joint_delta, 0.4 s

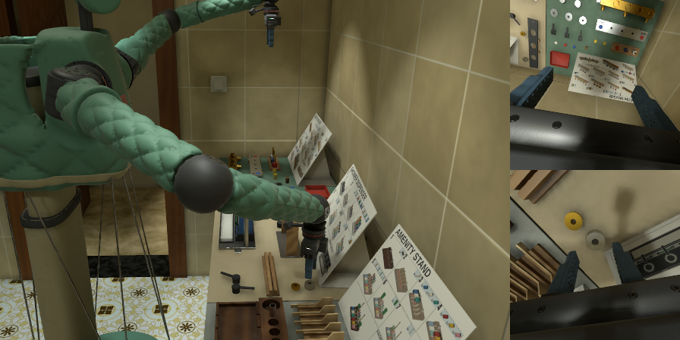R joints 76 48 -107 98 -104 65 -104, 745 -280 65, 0 0 -100, 38 92 0, 48. L joints 148 72 -130 96 107 -103 20, 673 619 664, 0 0 -100, 0 100 0, 110. Torso joints 848. Base. Camera 516 -1446 835, 4 93 -35, 100 -4 1

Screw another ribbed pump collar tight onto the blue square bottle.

R493490486484496481500500 L500499500499500499500500 T499 B500500500
